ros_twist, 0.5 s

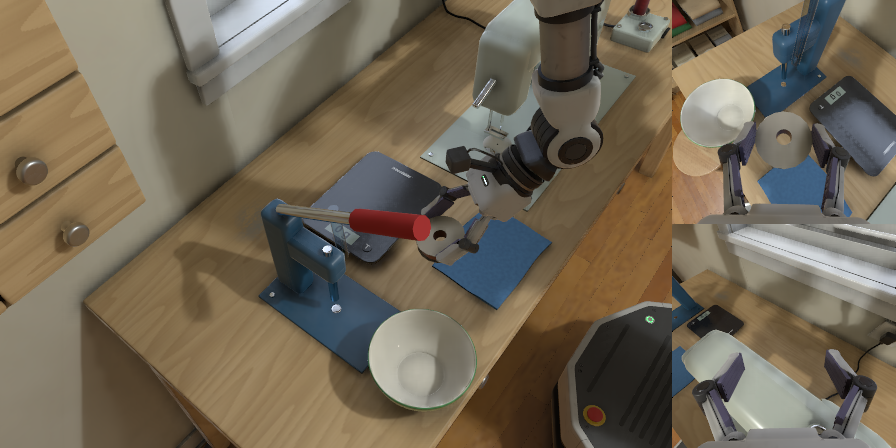R 636 -115 309, 67 47 -57, 59 -80 3, 96. L 483 378 156, 44 51 -74, 76 -65 0, 68. Camera 233 822 818, 45 -44 -78, -76 -64 -8

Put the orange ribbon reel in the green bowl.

right_twist: {linear: {x: 0.000, y: 0.002, z: 0.000}, angular: {x: 0.00, y: 0.00, z: 0.00}}
right_gripper: {position: 0.096}
left_twist: {linear: {x: -0.125, y: 0.158, z: -0.043}, angular: {x: -0.21, y: 0.13, z: 0.34}}
left_gripper: {position: 0.059}
